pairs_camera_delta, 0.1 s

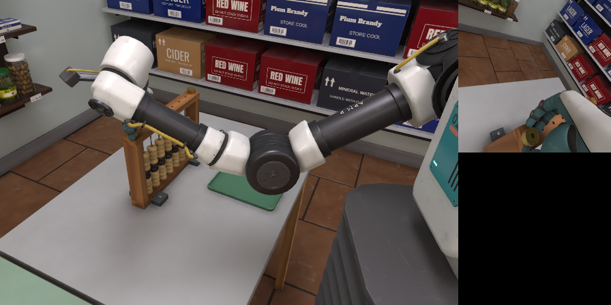R -223 -50 795, -4 82 56, -25 -56 79, 25, tips 14 27 124, 24 67 126, 6 68 126, -10 41 59, -21 40 54. Base. Camera 650, 4 -82 -57

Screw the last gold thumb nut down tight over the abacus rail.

position x=+1 y=+0 z=+1 rotation rx=+1.2 ry=-23.5 rz=-16.1 grip=+2 thumb thumb_x=+1 thumb_y=-1 thumb_z=+0 index index_x=+0 index_y=+2 index_z=+0 middle middle_x=+0 middle_y=+1 middle_z=+0 ring ring_x=+0 ring_y=+0 ring_z=+2 little little_x=+0 little_y=+0 little_z=+0 | base forward=+0 left=+0 turn_left=+0.0
